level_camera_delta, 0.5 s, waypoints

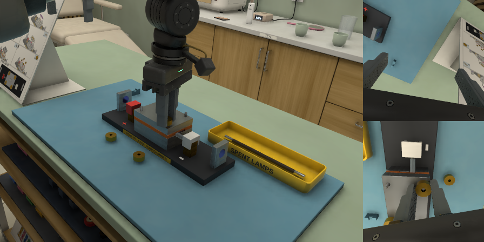R -9 310 582, 0 100 0, -48 0 -88, 24. L -260 160 808, 0 100 0, -87 0 49, 110. Camera 1258, 3 48 88, 100 -7 0

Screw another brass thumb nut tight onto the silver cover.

R500499500500635500490 L500500500
